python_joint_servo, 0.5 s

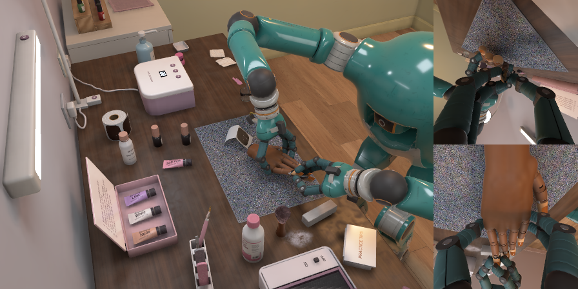R joints 142 73 -90 106 -63 74 55, 520 -108 46, -3 27 -96, -100 -10 0, 69, tips 0 -44 145, 12 41 146, -12 44 146. L joints 109 72 -61 111 -59 38 76, 537 -15 78, 8 -88 -46, 93 24 -29, 6, tips 0 14 146, 12 -14 147, -12 -5 144. Torso joints 213. Camera 1111 417 818, -44 -60 -67, -77 63 -5
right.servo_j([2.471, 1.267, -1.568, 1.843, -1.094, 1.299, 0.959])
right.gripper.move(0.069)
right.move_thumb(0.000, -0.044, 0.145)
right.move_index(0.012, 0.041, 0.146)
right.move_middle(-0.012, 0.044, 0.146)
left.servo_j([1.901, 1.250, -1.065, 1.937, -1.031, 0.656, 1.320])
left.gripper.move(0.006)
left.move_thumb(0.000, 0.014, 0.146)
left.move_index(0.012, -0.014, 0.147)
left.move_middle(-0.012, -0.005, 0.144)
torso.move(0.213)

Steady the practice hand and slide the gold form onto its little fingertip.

right.servo_j([2.473, 1.267, -1.567, 1.842, -1.093, 1.301, 0.959])
right.gripper.move(0.054)
right.move_thumb(0.000, -0.014, 0.139)
right.move_index(0.012, 0.019, 0.143)
right.move_middle(-0.012, 0.019, 0.143)
left.servo_j([1.899, 1.258, -1.058, 1.938, -1.022, 0.661, 1.314])
left.gripper.move(0.000)
left.move_thumb(0.000, 0.011, 0.145)
left.move_index(0.012, -0.009, 0.146)
